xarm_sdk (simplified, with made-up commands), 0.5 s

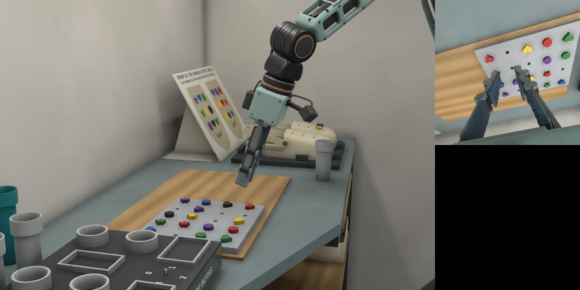R 495 209 110, 32 -1 -95, 1 100 -1, 30. Base. Camera 258 1241 401, 27 -94 -21, -96 -28 0
arm.set_servo_cartesian([495.0, 209.0, 109.8, -179.6, 18.6, 179.4])
arm.set_gripper_position(185)
base.move(0.0, 0.0, 0.0)

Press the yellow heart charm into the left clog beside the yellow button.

arm.set_servo_cartesian([502.4, 262.1, 65.3, -180.1, 18.6, 179.2])
